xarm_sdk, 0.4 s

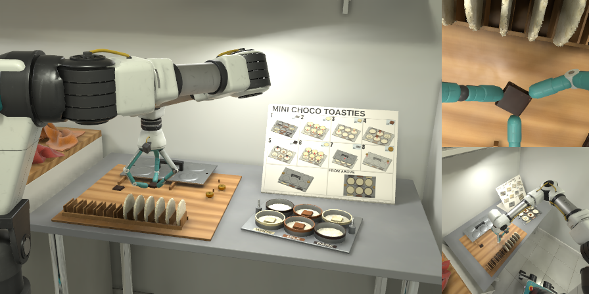R 526 -258 811, 0 0 -100, 57 82 0, 32, tips 0 -21 166, 21 11 167, -20 11 167. Base. Camera -831 -408 1421, 95 -4 -32, -3 -100 1
arm.set_servo_cartesian([526.1, -258.4, 811.3, 179.7, -0.1, 145.5])
arm.set_gripper_position(154)
arm.move_thumb(0.0, -20.6, 166.0)
arm.move_index(20.5, 10.7, 166.9)
arm.move_middle(-20.2, 10.6, 167.4)
base.move(0.0, 0.0, 0.0)

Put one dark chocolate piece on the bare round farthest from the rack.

arm.set_servo_cartesian([485.0, -364.4, 810.8, 179.8, -0.3, 147.2])
arm.set_gripper_position(80)
arm.move_thumb(0.0, -18.6, 165.0)
arm.move_index(14.7, 8.8, 164.7)
arm.move_middle(-13.3, 8.5, 164.4)
